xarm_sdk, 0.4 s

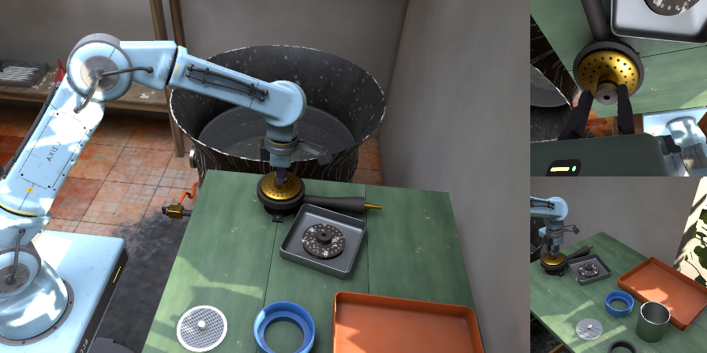R 552 277 96, 0 -1 -100, 2 -100 1, 38. Camera 613 -446 759, -10 73 -67, 99 13 0
arm.set_servo_cartesian([552.3, 276.6, 96.5, 179.6, 0.0, 1.2])
arm.set_gripper_position(448)

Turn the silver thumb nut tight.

arm.set_servo_cartesian([561.5, 277.8, 96.7, 179.7, 0.5, 32.8])
